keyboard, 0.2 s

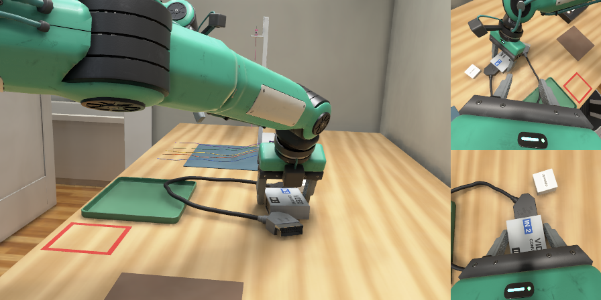R 120 279 812, -2 86 50, 100 0 5, 76. L -15 125 828, 37 78 -50, -81 1 -59, 58. Camera 297, 1 23 97, 100 -3 0

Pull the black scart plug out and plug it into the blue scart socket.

R> z10
